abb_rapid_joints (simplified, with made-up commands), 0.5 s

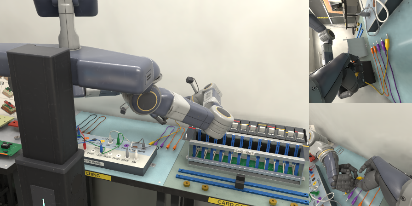R joints 50 65 -79 61 115 -70 -7, 545 -176 127, -43 65 -63, 89 43 -16, 12, tips 15 28 124, 15 66 125, 7 44 74, -10 40 67, -22 39 60. L joints 6 62 -77 57 116 -51 -136, 534 -169 100, 49 -62 -61, 79 61 0, 0, tips 18 -38 106, 23 -50 108, 7 -45 63, -10 -43 56, -22 -42 51. Torso joints 560. Base. Camera -829 -551 787, 88 28 -39, 31 -95 1
T_ROB_R: MoveAbsJ [50.4,65.2,-78.6,61.1,114.6,-70.1,-6.8], v10, fine, tool0;
T_ROB_R: g_MoveTo 11.9;
T_ROB_R: Set_thumb [14.7,27.9,124.3];
T_ROB_R: Set_index [15.4,66.1,125.4];
T_ROB_R: Set_middle [6.6,43.5,73.6];
T_ROB_R: Set_ring [-10.2,39.8,66.6];
T_ROB_R: Set_little [-21.6,39.2,59.8];
T_ROB_L: MoveAbsJ [6.2,62.4,-76.8,56.6,115.5,-50.9,-136.0], v10, fine, tool0;
T_ROB_L: g_MoveTo 0.0;
T_ROB_L: Set_thumb [17.8,-37.7,106.3];
T_ROB_L: Set_index [22.5,-50.4,107.6];
T_ROB_L: Set_middle [6.8,-45.2,63.1];
T_ROB_L: Set_ring [-10.1,-42.8,56.3];
T_ROB_L: Set_little [-22.1,-41.8,51.1];
Set_torso [559.8];
Set_base [0.0,0.0,0.0];

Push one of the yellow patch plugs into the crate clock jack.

T_ROB_R: MoveAbsJ [56.6,57.4,-75.7,64.1,116.6,-66.9,-10.6], v80, fine, tool0;
T_ROB_R: g_MoveTo 11.2;
T_ROB_R: Set_thumb [14.3,28.0,124.3];
T_ROB_R: Set_index [14.9,66.1,125.3];
T_ROB_R: Set_middle [6.6,43.1,73.0];
T_ROB_R: Set_ring [-9.4,40.8,66.0];
T_ROB_R: Set_little [-21.1,39.3,59.2];
T_ROB_L: MoveAbsJ [6.2,62.4,-76.8,56.5,115.6,-50.9,-136.0], v10, fine, tool0;
T_ROB_L: Set_thumb [20.8,-45.9,101.4];
T_ROB_L: Set_index [20.3,-42.7,102.4];
T_ROB_L: Set_middle [6.8,-45.2,63.0];
T_ROB_L: Set_ring [-10.3,-42.9,56.0];
T_ROB_L: Set_little [-21.7,-41.8,51.1];
